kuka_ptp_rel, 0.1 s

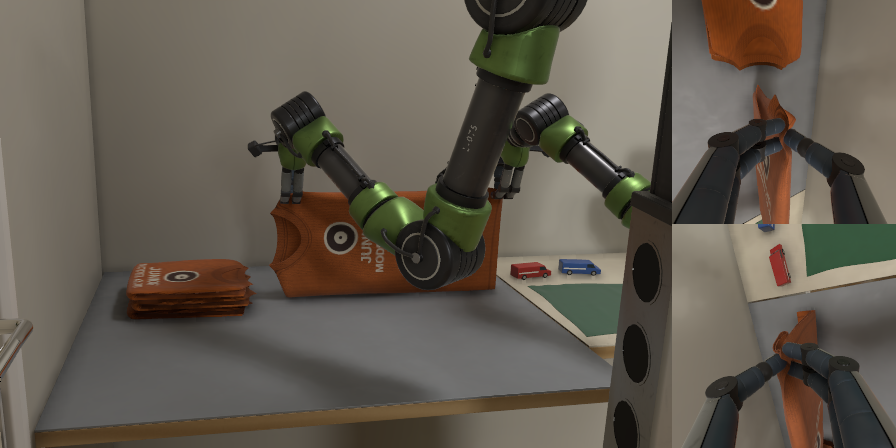R joints -40 19 103 -34 -62 -147, 608 105 1030, 46 8 -88, -88 -8 -47, 0, tips 0 -5 142, 12 7 144, -12 8 144. L joints 46 11 115 39 -68 145, 532 540 1029, 46 8 -88, 88 8 47, 0, tips 0 8 142, 12 -8 144, -12 -7 144. Torso joints 648. Base. Camera -813 463 1307, 97 -1 -24, -1 -100 2

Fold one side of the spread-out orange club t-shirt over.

R: PTP_REL {A1 -0.54, A2 -1.38, A3 0.61, A4 -1.09, A5 0.50, A6 1.37}
L: PTP_REL {A1 0.72, A2 -1.40, A3 0.54, A4 0.83, A5 0.25, A6 -1.11}
